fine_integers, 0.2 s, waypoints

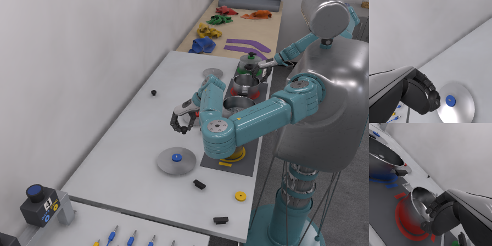R 381 -387 936, 21 10 -97, 89 40 23, 22, tips 15 28 125, 21 66 125, 4 65 125. L 443 298 1029, 0 -1 -100, -86 -52 0, 22, tips 15 -28 124, 21 -64 126, 4 -65 126. Base. Camera -79 1145 1796, 42 -68 -60, -85 -52 0
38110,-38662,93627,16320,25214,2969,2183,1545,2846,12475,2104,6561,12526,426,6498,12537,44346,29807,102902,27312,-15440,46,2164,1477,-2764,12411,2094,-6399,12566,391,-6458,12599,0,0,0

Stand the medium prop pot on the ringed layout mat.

38711,-37964,96501,17356,24606,2548,2173,1545,2859,12475,2107,6540,12521,431,6485,12576,44681,30339,101292,27646,-14831,42,677,1548,-4076,12042,2036,-5433,12284,441,-6101,12452,5,-7,3
